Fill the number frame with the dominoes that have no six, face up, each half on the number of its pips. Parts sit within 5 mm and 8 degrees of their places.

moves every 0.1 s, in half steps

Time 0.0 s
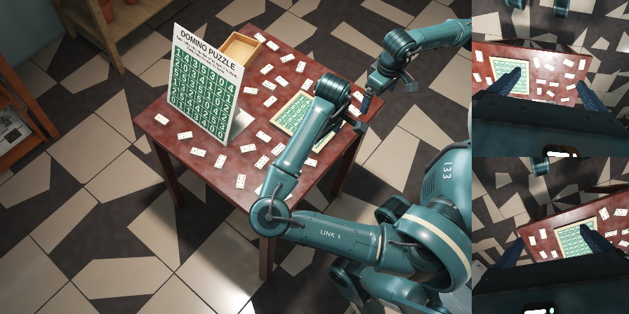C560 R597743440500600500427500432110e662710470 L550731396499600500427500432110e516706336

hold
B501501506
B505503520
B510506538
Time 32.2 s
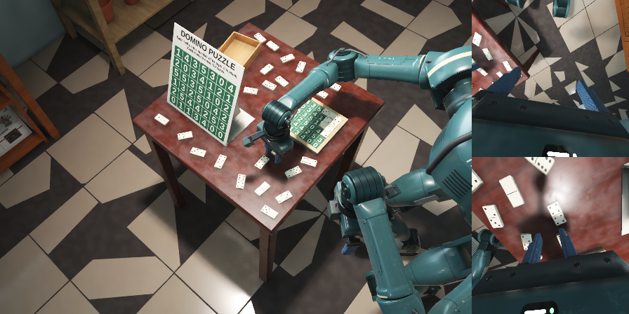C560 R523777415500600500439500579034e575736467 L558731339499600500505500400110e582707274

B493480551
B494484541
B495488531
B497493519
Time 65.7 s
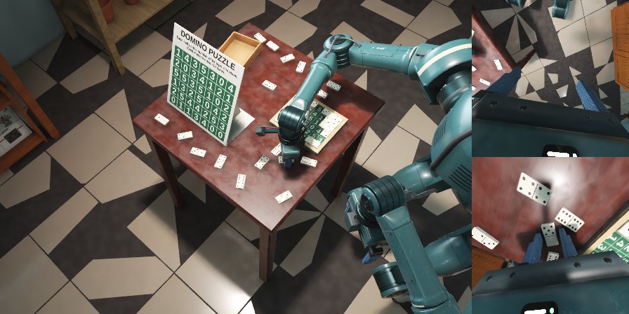C560 R534786417500600500494500600034e574735480 L566731333499600500520500402110e599707273

hold
hold
hold
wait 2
R500498500
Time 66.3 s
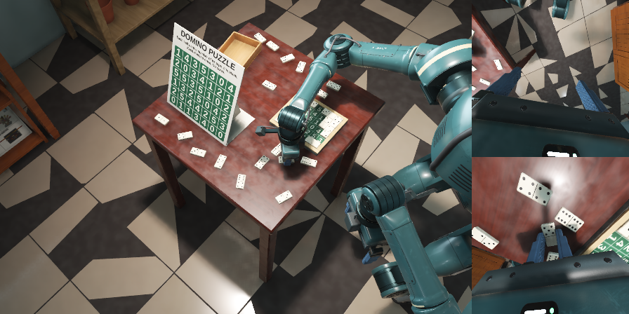C560 R534786417500600500494500600023e574735480 L566731333499600500520500402110e599707273

R500488500500500498490
R501474504500498500500
R506460526500486500500
R516454555500474500500
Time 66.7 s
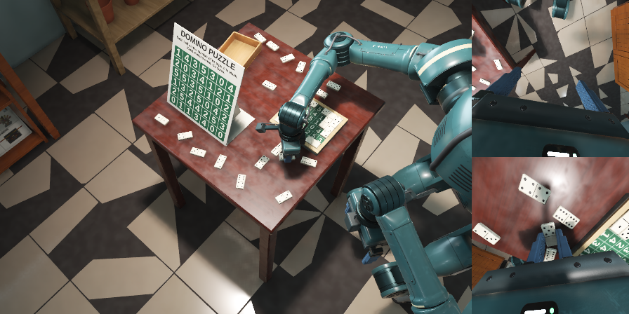C560 R534782419500600500490500600023e574733482 L566731333499600500520500402110e599707273

R524466583500462500500
R530484601500452500500
R533494610500448498500
R533496610500446498500
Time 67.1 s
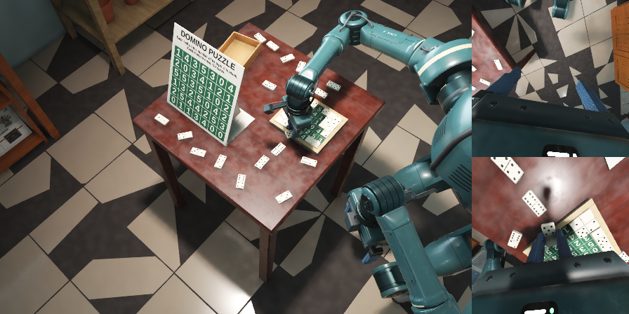C560 R540777439500600500459500591023e586726497 L566731333499600500520500402110e599707273

R535498610500446498500
R533502606500448500500
R527510588500458500500
R518514564500470500500
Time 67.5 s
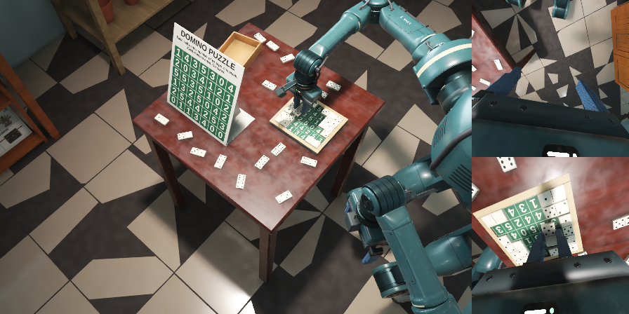C560 R547777460500600500430500571023e603717509 L566731333499600500520500402110e599707273

R509510535502484500500
R503504513
hold
hold
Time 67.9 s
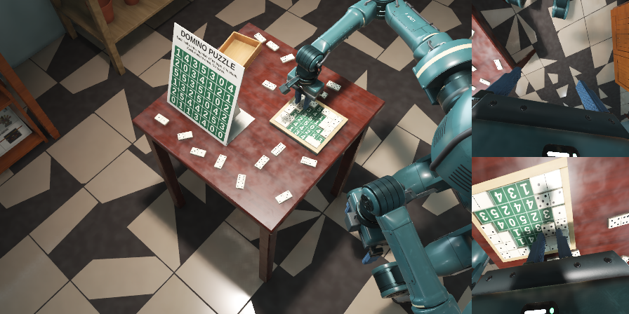C560 R549779464500600501425499566023e606715511 L566731333499600500520500402110e599707273

R500506498498498498500
R500510498
R500514500
R500514500
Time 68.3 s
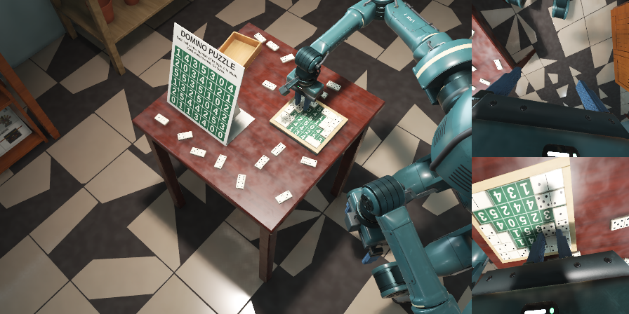C560 R549780464501600500424501565023e606716510 L566731333499600500520500402110e599707273

R499510504
R500506508
hold
R499502504500500500514
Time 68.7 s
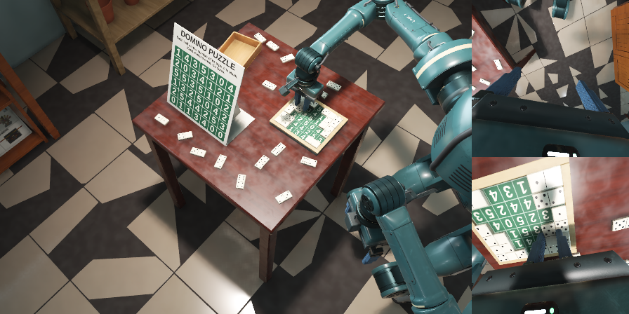C560 R549782465500600500424501565023e607716511 L566731333499600500520500402110e599707273

R500502502500500500511
hold
R500502502
R500500502
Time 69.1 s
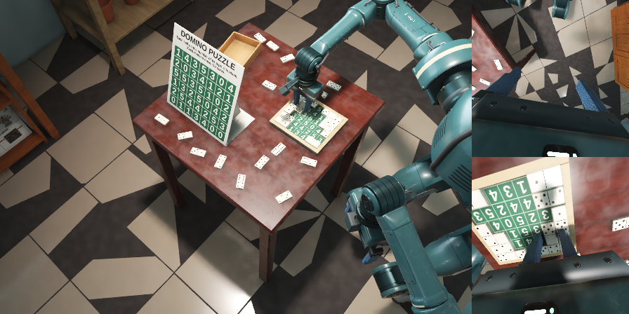C560 R549782465500600499424501565034e607716511 L566731333499600500520500402110e599707273

R500490502
R499478506502504500500
R492474527502518500500
R483478558500536500500
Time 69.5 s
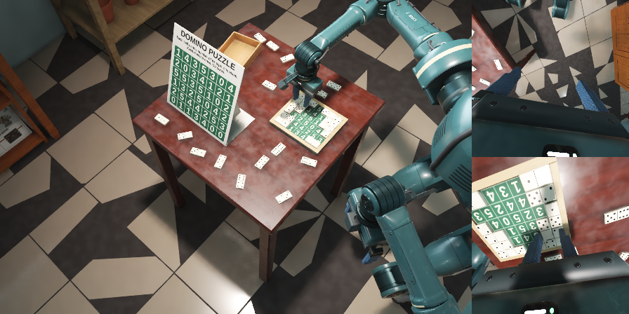C560 R548778469500600500430500571034e608715511 L566731333499600500520500402110e599707273

R474484588500556500500
R468490606500570500500
R466494613500574500500
R466496615500574500500
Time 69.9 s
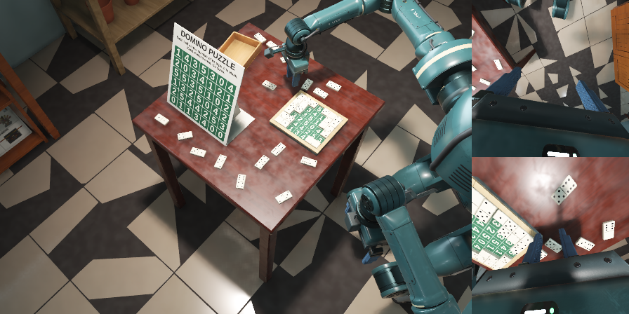C560 R541776491500600500473501596034e612712513 L566731333499600500520500402110e599707273

R467496618502576500500
R468498616502576500500
R466498615502574500500
R466498615502574500500
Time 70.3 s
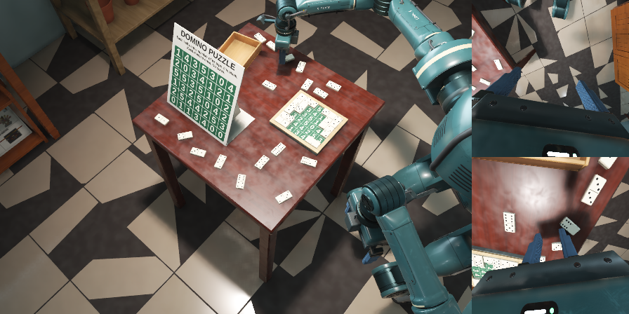C560 R534775516500600499528501596034e609713512 L566731333499600500520500402110e599707273

R464496613502574500500
R466498607502570500500e441518472
R472504588502558500500
R479510567502544500500
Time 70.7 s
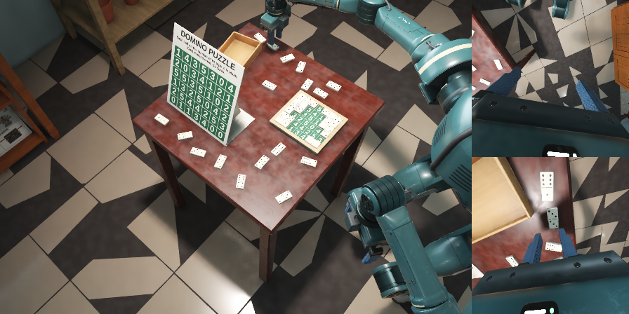C560 R528775536500600499568501573034e598717507 L566731333499600500520500402110e599706273

R489510539502524500500
R495504513502508500500
R498500502
hold
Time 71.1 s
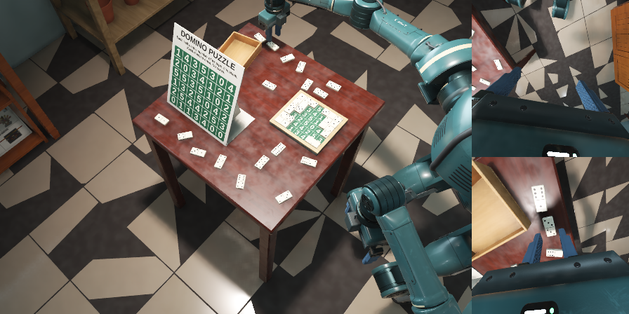C560 R527776540500600499573501568034e593718504 L566731333499600500520500402110e599707273

hold
R498526500
R500548500
R500548498
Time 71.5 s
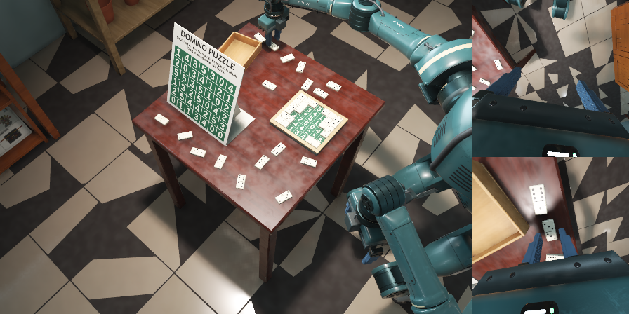C560 R527782540500600499573501568034e592720503 L566731333499600500520500402110e599707273

R500530498
R498518500
R500514500500500500482
R500508500
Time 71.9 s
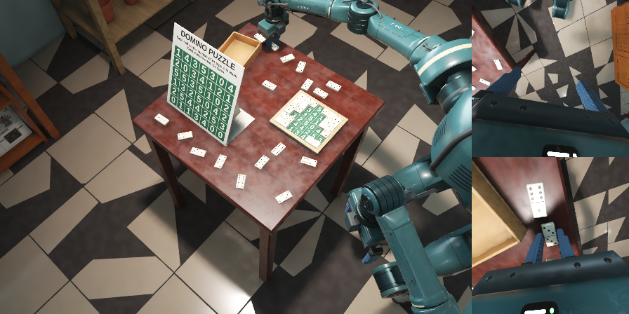C560 R527786540500600499573501568024e591722502 L566731333499600500520500402110e599707273

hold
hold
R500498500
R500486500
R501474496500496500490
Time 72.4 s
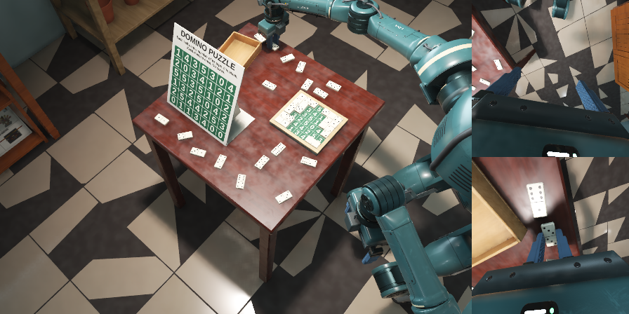C560 R527785539500600499573501568023e592722502 L566731333499600500520500402110e599707273

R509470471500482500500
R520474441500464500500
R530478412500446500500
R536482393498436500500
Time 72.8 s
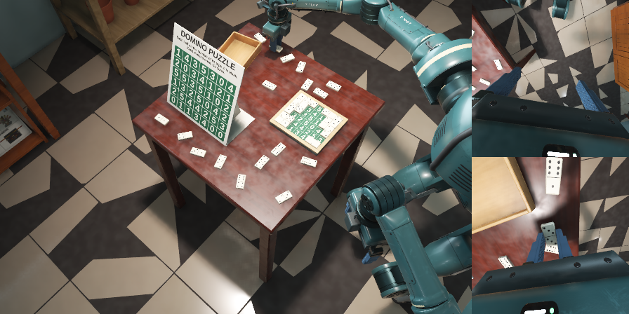C560 R531780529500600501555500584024e603717509 L566731333499600500520500402110e599707273

R539486382498430500500
R542488378498426500500
R543490374498424500500
R543492374498424498500
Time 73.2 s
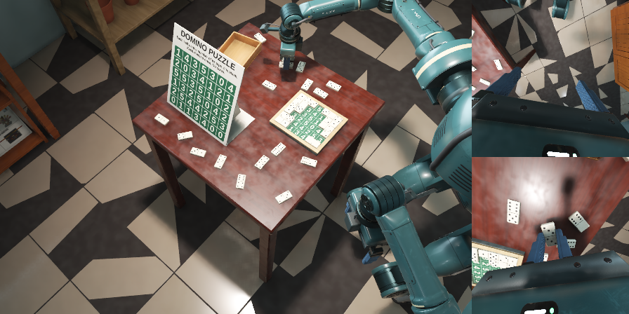C560 R539777504499600501506499600023e613711513 L566731333499600500520500402110e599707273

R541496374498426498500
R541498374498424498500
R543502374498424500500
R543504374498426500500
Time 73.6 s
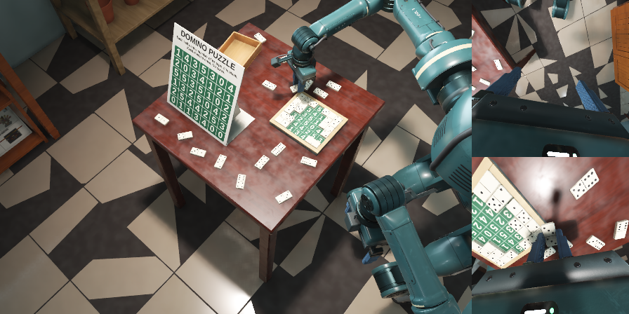C560 R548776478500600501453499588023e612711513 L566731333499600500520500402110e599706273

R534510395498438498500
R526514420498452498500
R514510456498472500500
R506504483
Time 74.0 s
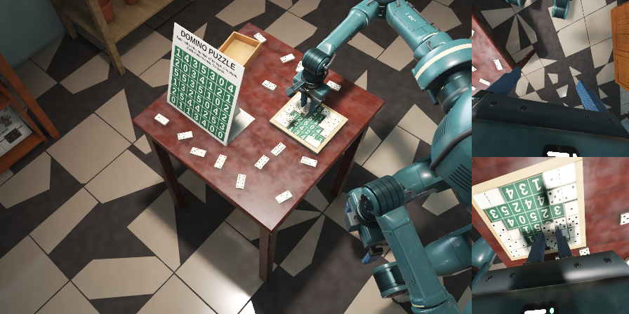C560 R553779461500600500426500567023e607716511 L566731333499600500520500402110e599706273

hold
hold
R500506502500500498500
R500512502501498496500
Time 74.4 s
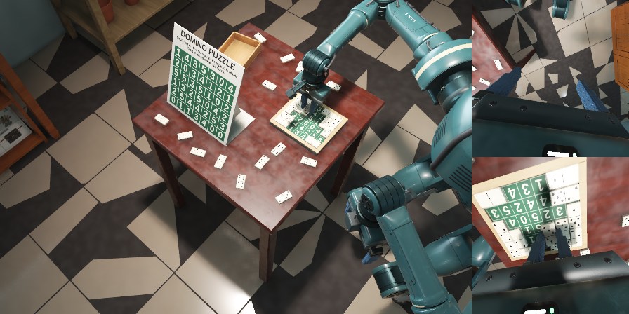C560 R553779460501600500424501566023e607716511 L566731333499600500520500402110e599706273

R500514500
R502512500
R501508504
R498504508
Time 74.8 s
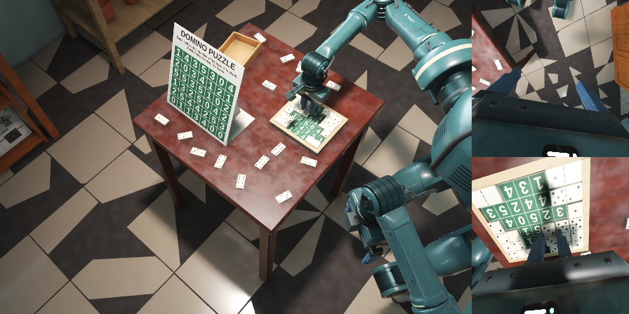C560 R553782461502600501424501565023e607717511 L566731333499600500520500402110e599707273

R499502506
R499502504500500500514
R500500502500500500511
hold
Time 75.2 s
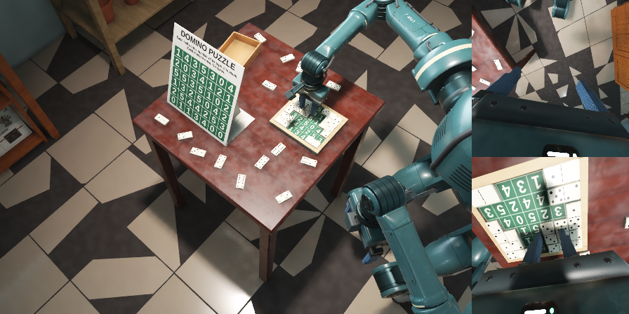C560 R553782461502600500424501565034e607716511 L566731333499600500520500402110e599706273

hold
hold
R500490500
R501478504502500502500
R501474523502498502500
